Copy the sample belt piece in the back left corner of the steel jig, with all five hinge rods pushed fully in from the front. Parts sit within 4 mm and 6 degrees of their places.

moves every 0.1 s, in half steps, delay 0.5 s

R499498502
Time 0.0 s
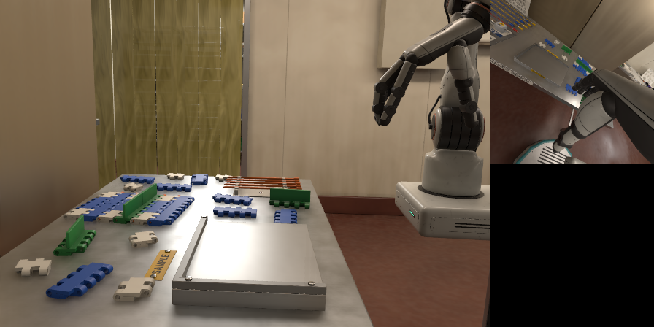C511 R584517473500600499401500511136t521485675i530648677m506649678r482650673l460647646e644444575

hold
Ri501500500m501500500r500485502l500497502
Ri503500500m502500500r501441491l502469509
Ri503500500m503500500r502416458l509424494
Rr503430424l510414454
Rr501468434l506446436
Rr501495466l501486452
Ri501500500r501500492l500501478
Rr501500498
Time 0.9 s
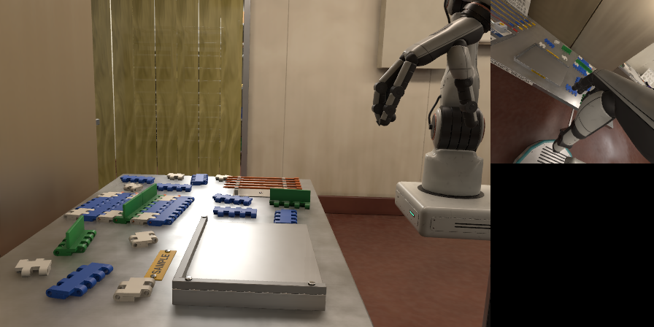C511 R584517473500600500401500511136t521485675i532648677m507649678r483607670l462626654e644443575

Rl501501496 B503502500
Rl501501498 B510509502
B519517503
R496502499 B528525504
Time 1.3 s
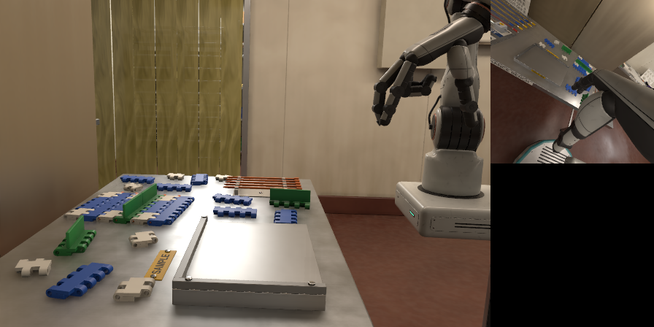C511 R584517473500600500401500511136t521484675i533648677m509649678r485557596l469555591e644443575

B535531506
B541537507
B545540507
B546541507
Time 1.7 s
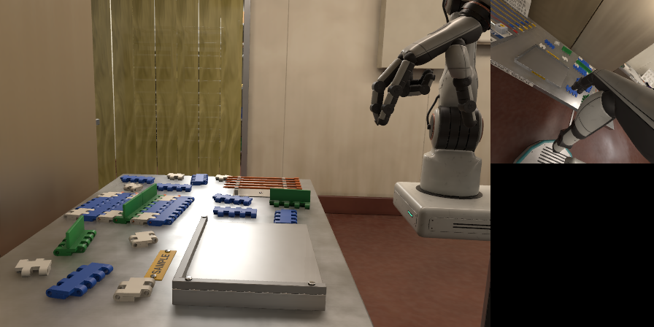C511 R582517471500600499401500510136t521484675i534648677m509649678r486557594l470556585e642444573

B546541508
B544539507
B540536506
B534530506
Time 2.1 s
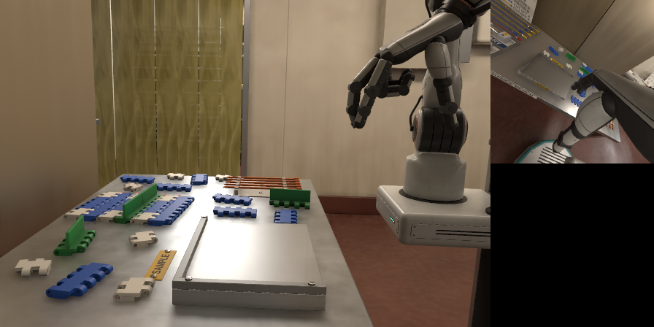C511 R565517457500600499400500509136t521484675i534648677m509649678r486557594l470556585e626444562

B526523504
B517515503
B508507501
hold
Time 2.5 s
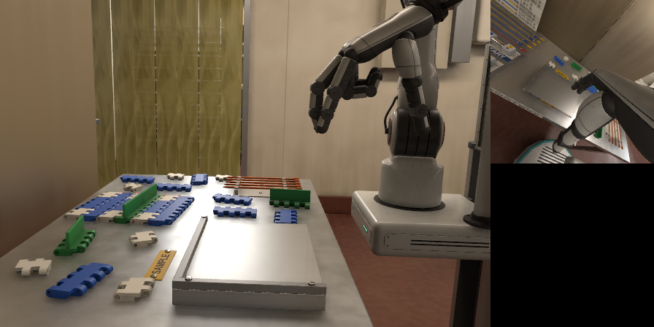C511 R546517439500600500400500506136t521484675i534648677m509649678r486557594l470556585e604443545

hold
hold
hold
hold
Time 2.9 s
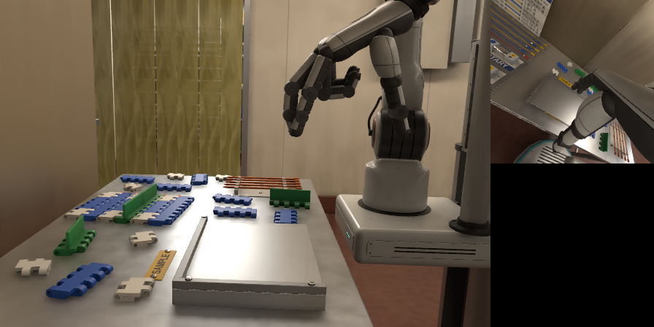C511 R536517430501600500400501505136t521484675i534648677m509649678r486557594l470556585e591444535

hold
hold
R473504499500490500500t500504501i500493501m500496500
R443510494500478500500t500510501i500487501m500490500
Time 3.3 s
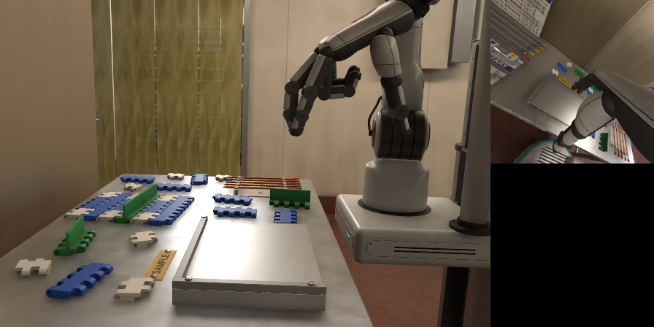C511 R536517430500600500400500505136t521484675i534648677m509649678r486557594l470556585e591444534

R410518489500466500500t500511501i500488500m500488500
R390522486498456499500t500506500i500496500m500490500
R378524484497452501500t500505500i500499500
R380522484497454503500i500498500m500499500r500501499
R384524486495456502500t500508501i500495500m500498500r500501497l500500497
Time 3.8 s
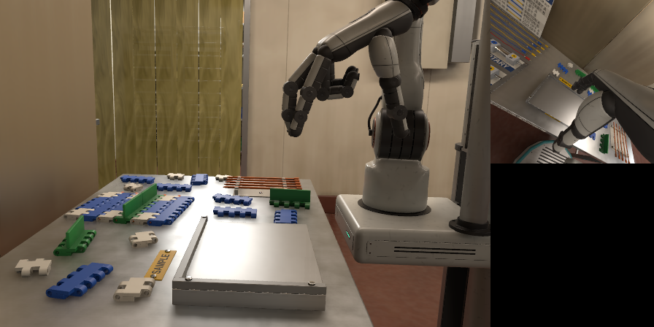C511 R534518429500600500400500502136t521485675i534646678m509648678r486557594l470556585e591443534

R390522488494460504500t500501500i500499500m500499500r500501500l501500500
R399520491494464504500i500501500r500500501
R407520492496466505500i500502500l500500501
R410520491496468505500
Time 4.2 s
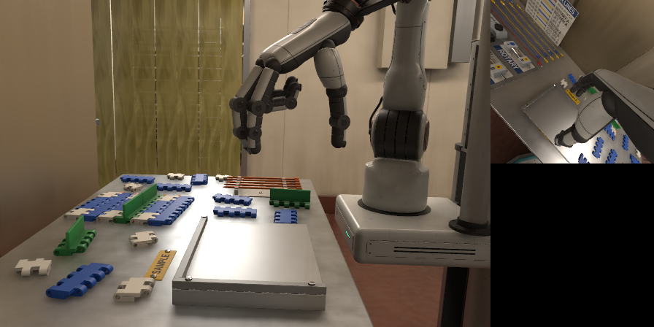C511 R512523425502600501404502471118t522496676i534636678m509635678r486557594l470556585e592443528

R412522490497468503500
R409524488495466502500
R405528487495464502500
R402532488497464503500l501500500
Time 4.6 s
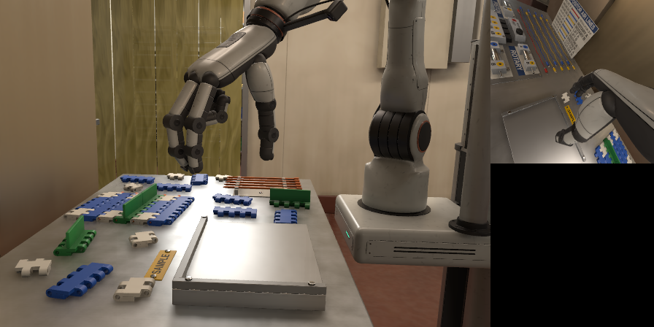C511 R488528422503600501419503442112t522500677i534633678m509634678r486557594l470556585e582443516

R402534488497464501500
R407538488496464501500
R412542490496466501500
R424544492497472503500
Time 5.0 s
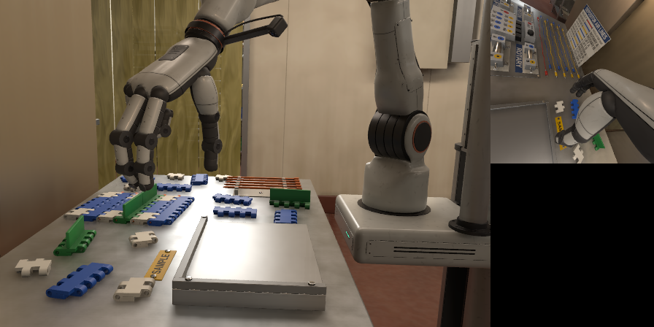C511 R468533419501600501437502422114t522499677i534634678m509634678r486557594l469556585e566447506

R447542494497480503500
R470536495497488501500
R489518500
R499502504
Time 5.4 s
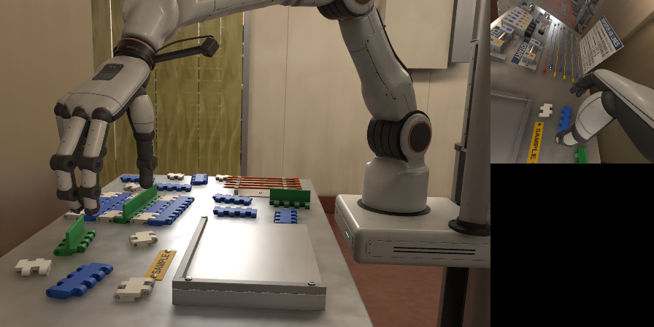C511 R447541415501600501462502408114t522499677i534634678m509634678r486557594l470556585e543459497

hold
hold
hold
hold
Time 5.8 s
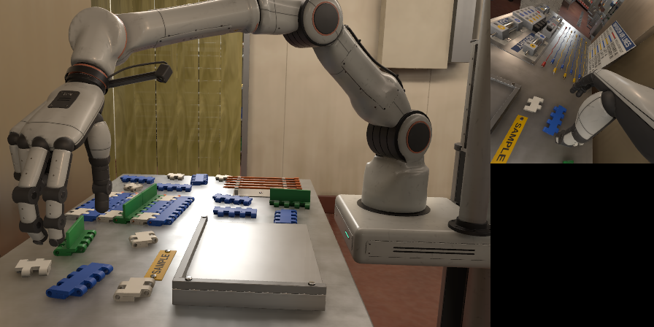C511 R435550413501600501478501402114t522499677i534634678m509634678r486557594l470556585e528473492

hold
R504496501
hold
hold
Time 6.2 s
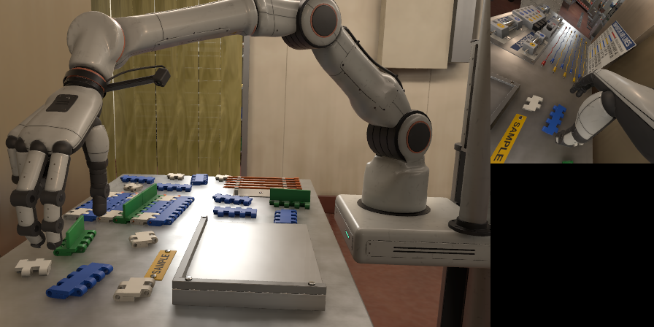C511 R434551413500600500478500402114t522499677i534634678m509634678r486557594l470556585e528473492

hold
R502500505
R504508508
R504538508
R504566506498498499500
R502564505
R501542504499500502500
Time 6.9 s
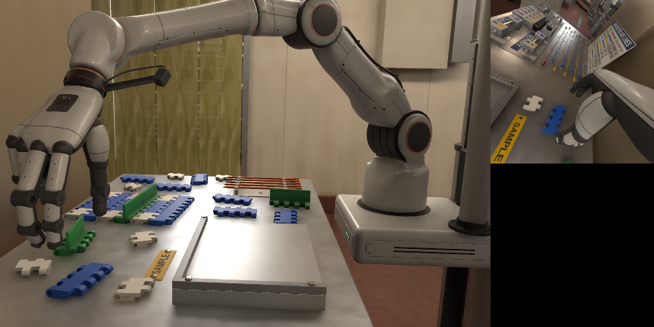C511 R434551413500600500478500402114t522499677i534634678m509634678r486557594l470556585e528473492

R503518503
R504504501
hold
hold
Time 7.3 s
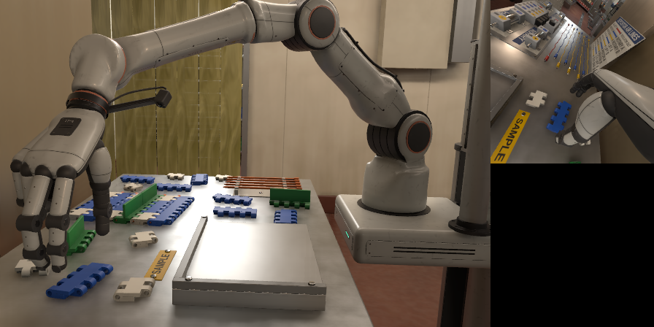C511 R435561415501600500479500402114t522499677i534634678m509634678r486557594l470556585e527474492

R501516503
R501532503
R501536503
R501526503
R501512503
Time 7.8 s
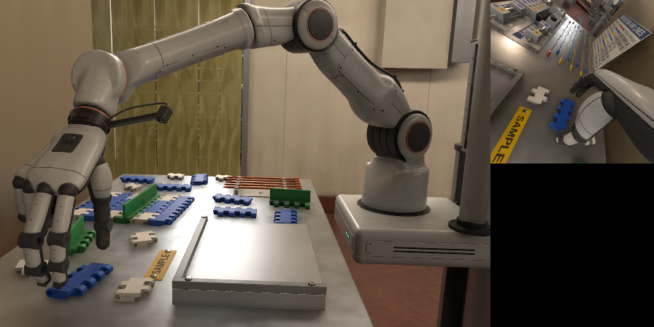C511 R434565415500600500478500402114t522499677i534634678m509634678r486557594l470556585e527475492

R503506503
hold
hold
Rt500506500i500494500m500494500
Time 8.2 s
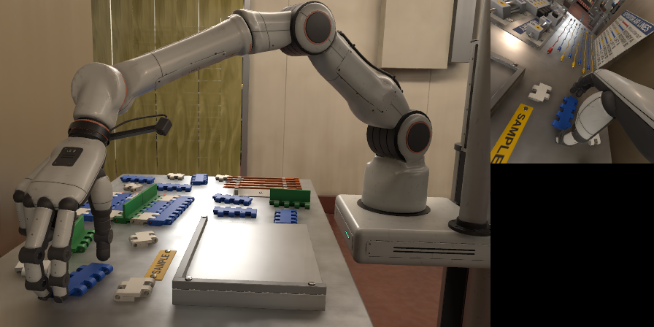C511 R434571415500600500478500402114t522499677i534634678m509634678r486557594l470556585e525476491

Rt500512500i500489500m500488500
R503502503t500513500i500488500
Rt500504500i500499500m500498500
Rt500509500i499497500m500498500r500500497l500500497
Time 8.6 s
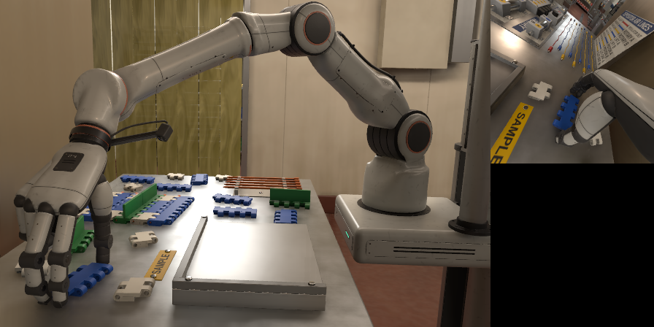C511 R434573415499600499478499402114t522499677i534634678m509634677r486557594l470556585e525476491

Rt500515500i499494500m500495500r500500496l501500496
R508490501503504499500t500516500i499492500m500494500r500500496
R519470500503512499500t501516500i500490500m500491500r500500496l501501496
R536452500502522501500i500489500r500500496
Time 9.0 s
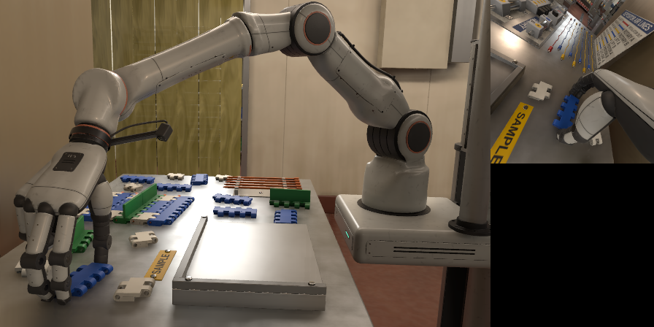C511 R434572415500600499478499402097t522506676i534625678m509625677r486557594l470556585e525477491

R555446501499534502500r500500496l501501497
R568456499499542502500t501517500i499490500r500501496l500501497
R571468498502542501500
R566478499502540501500i499491500r500501496l500501497
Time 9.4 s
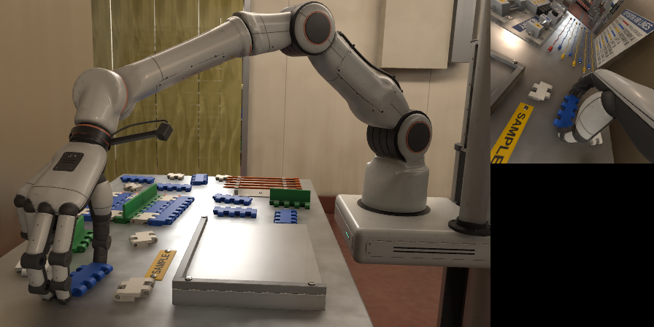C511 R435572415500600500477500403095t521509676i533625678m509625677r486557590l470556581e526476491

R558484500502536501500
R551488499503532499500r499501497l500501497
R547490498503528499500
R543492499502526501500r499502498l500501498
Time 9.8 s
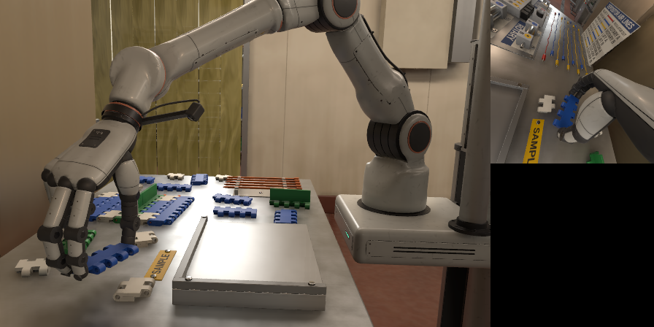C511 R445563414500600499454499411094t521508676i534624678m509624678r486557586l470557577e540462494

R540492500502526501500
R542494500502526501500
R542494500502526501500r500502499
R545496499502528501500
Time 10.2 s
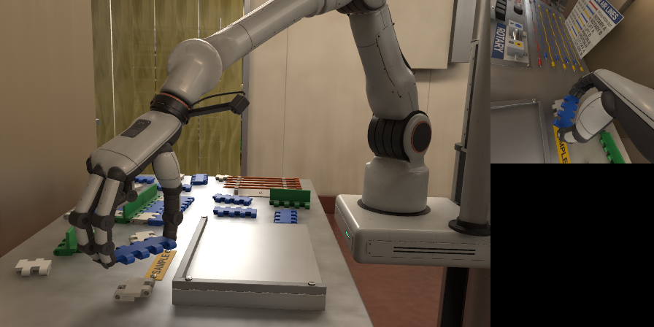C511 R458559414500600499430500428094t521508677i534624678m509624678r486558582l470558574e554453497

R549496499503530499500
R558498498503536499500
R565498498502542501500
R566502499504544501500
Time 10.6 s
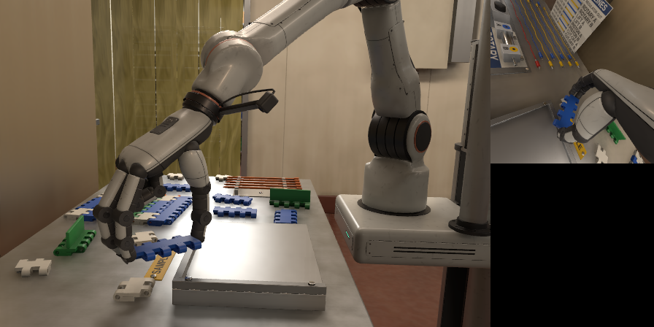C511 R467558414500600499417500444094t521508677i534624678m509624678r486560580l469559572e562450499

R566506499504542501500
R556510499502536501500
R540514500503526499500
R523514502503516497500
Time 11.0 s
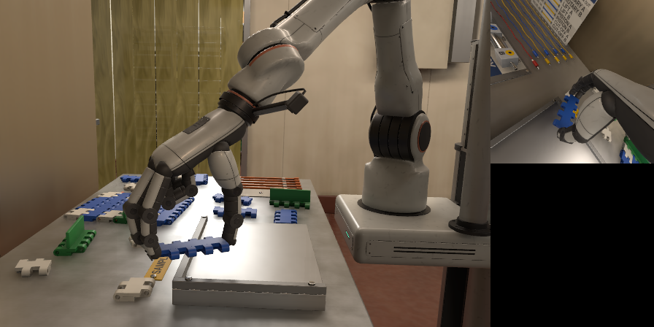C511 R478558413500600499406500466094t521508677i534624678m509624678r486561579l469559572e569448499

R508506501
hold
hold
R501500503t502517500
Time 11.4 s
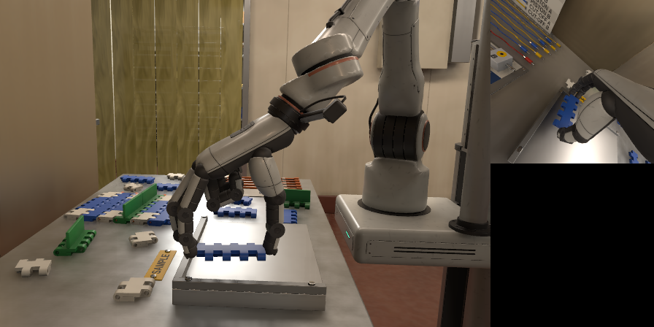C511 R492559412499600499400499497094t521508677i534624678m509624678r486561579l469559572e574447497

R500504500
R498514495500502500500
R496520494
R499522497
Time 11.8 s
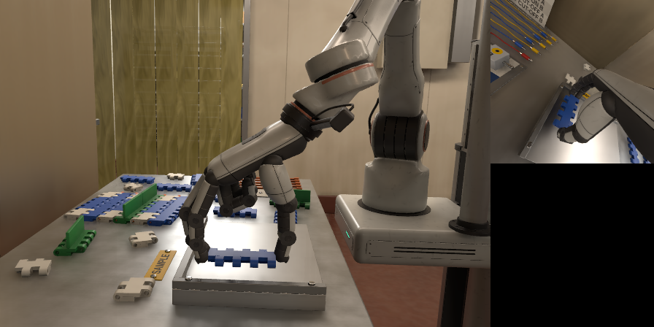C511 R495561412500600500400500504094t521508677i534624678m509624678r486561579l469559572e573448495

R501516503
R501506503
hold
hold
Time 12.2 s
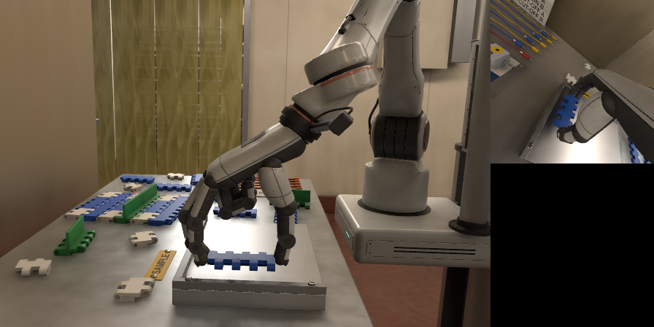C511 R495563412500600500400500504094t522508677i534624678m509624678r486561579l469559572e573448494

Rt500509500i500495500m500496500
Rt499500500i500500501m500500501
Rt500499500i500501500m500501500
Rt500499500i500502500m500502500
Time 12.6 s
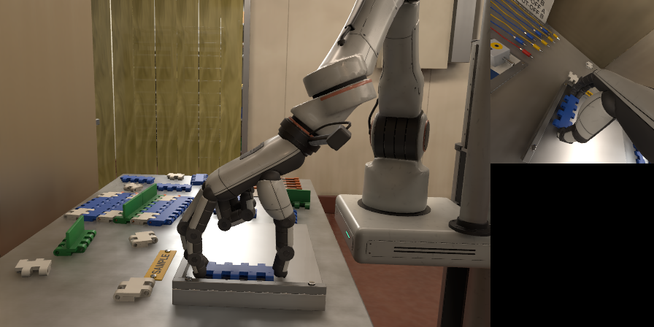C511 R495567411500600500400500505094t522508677i534624678m509624678r486561579l469559572e572449492

Rt500499500i500502500m500503500
Rt500498500i500503500m500503500
Rt500496500i500503500m500505500
Rt500497500
Rm500504500
hold
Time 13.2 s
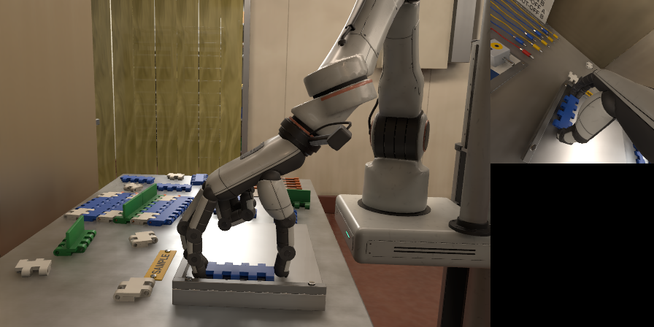C511 R495567411500600500400500505098t522506676i534626678m509625678r486561579l469559572e572449492

R502496501501500504500
R504488501500500513500r501500500l499500500
R504484499500500519500t500501500m500499500r501499502l499499502
R503486499501498520500r501497509l500497507
R492492499501498515500m500498500r500498506l501498505
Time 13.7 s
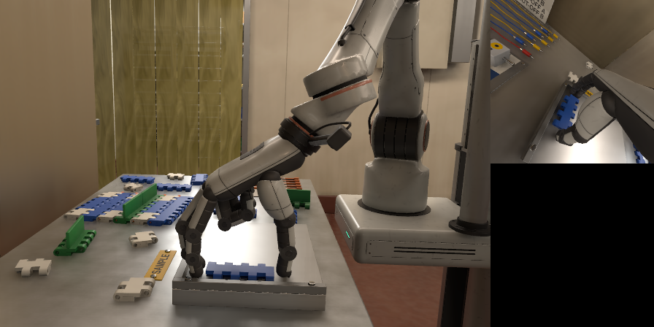C511 R495567411500600500400500505105t522502677i534629678m509629677r486561579l469559572e572449492

R478496501r499496506l502498508
R471500502r499498505l502499506
R471500502l501499505
R478498503
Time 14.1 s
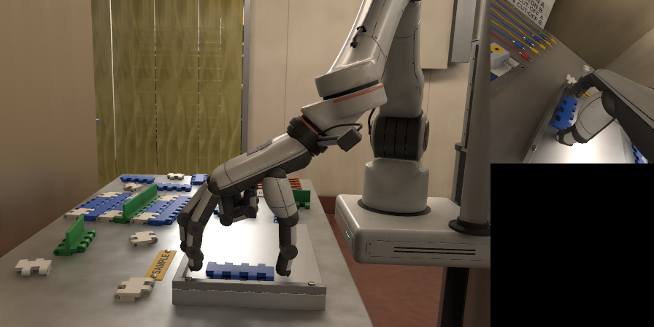C511 R495565411492600500400492505106t522502676i534629678m509631678r487561580l468559572e573449493

R484498503t499501500r500501502
R492498504
R497498501t500501500
R499498502
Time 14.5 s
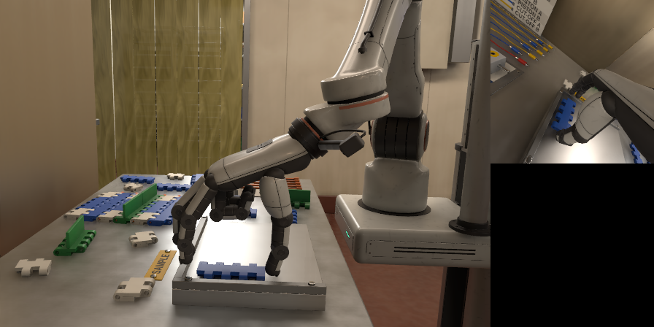C511 R490564411485599501401485504105t522503676i534629678m509629678r486556589l470556581e573449491

hold
Rt500503500
hold
Rt500503501
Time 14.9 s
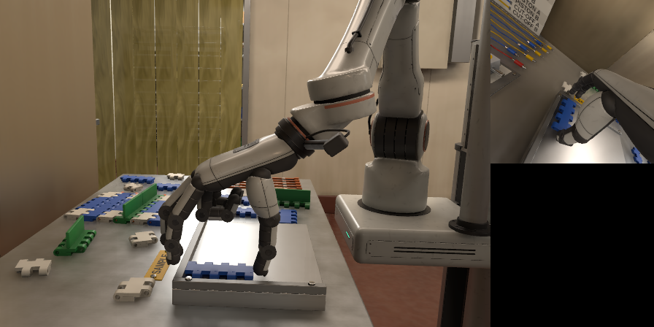C511 R487564411485599501401485504105t521502676i534629678m509629678r486557592l470555583e571450491

R499500502t500503501
Rt500504501
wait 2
R509498505
R522498510t500505500
R543498528499500496500t500503500
R558496546501500492500t500499500r500500501
R563498555499500491500t500497500l500500501
R561502550500500489500
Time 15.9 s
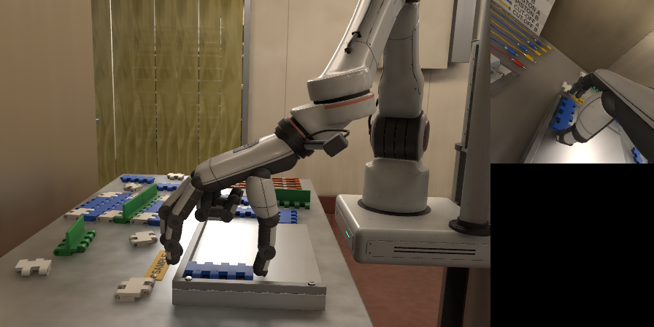C511 R487564411485599501401485504105t521502677i534629678m509629678r486557592l470555583e571450491

R542510530500500481500
R521514506502500477500r500500501
R504508489502500484500
R495500483500500489500
